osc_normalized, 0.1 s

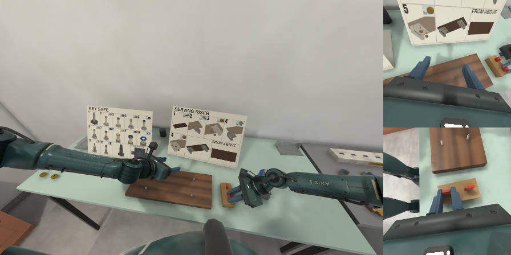R 395 -114 831, -5 64 -77, 100 9 1, 19. L 461 163 914, 67 -37 -64, -48 -88 1, 78. Base. Camera 115 13 1403, 79 12 -60, 15 -99 0

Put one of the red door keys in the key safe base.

[-0.001, 0.001, 0.059, 0.000, 0.000, 0.000, 0.99, 0.000, 0.000, 0.000, 0.000, 0.000, 0.000, -0.43, 0.000, 0.000, 0.000]
